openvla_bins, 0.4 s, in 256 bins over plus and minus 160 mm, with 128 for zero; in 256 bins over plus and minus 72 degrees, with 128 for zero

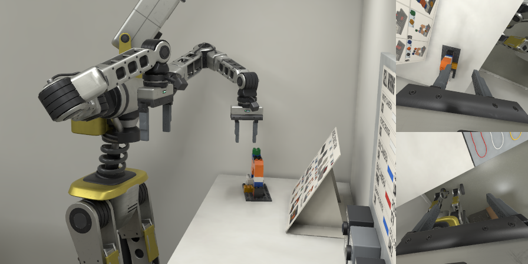R -110 -1 1492, -1 98 21, -41 19 -89, 110. L 170 25 2034, -1 97 22, -100 -1 0, 49. Base. Camera 687, 1 -98 -21

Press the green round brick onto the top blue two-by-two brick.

128 128 128 128 128 128 255 126 128 122 128 128 128 114 128 128 128
